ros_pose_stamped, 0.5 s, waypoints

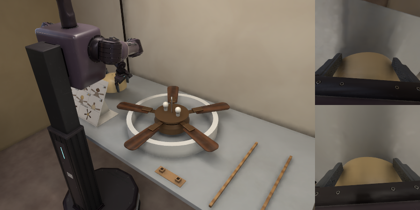R 521 159 97, 21 19 -96, -98 -3 -22, 110. L 516 353 97, 22 -18 -96, 97 3 22, 110. Base. Camera -679 -1003 944, 69 49 -53, 56 -83 -4
right_pose: {position: {x: 0.5211, y: 0.1589, z: 0.0967}, orientation: {x: -0.719, y: 0.680, z: -0.012, w: 0.140}}
right_gripper: {position: 0.1100}
left_pose: {position: {x: 0.5155, y: 0.3534, z: 0.0971}, orientation: {x: 0.695, y: 0.704, z: 0.016, w: 0.144}}
left_gripper: {position: 0.1100}
base: {forward: 0.0000, left: 0.0000, turn_left: 0.000}

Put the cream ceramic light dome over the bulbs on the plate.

right_pose: {position: {x: 0.5185, y: 0.1726, z: 0.1014}, orientation: {x: -0.715, y: 0.681, z: 0.001, w: 0.158}}
left_pose: {position: {x: 0.5150, y: 0.3399, z: 0.0997}, orientation: {x: 0.700, y: 0.697, z: 0.001, w: 0.157}}
base: {forward: -0.0014, left: -0.0126, turn_left: -0.054}
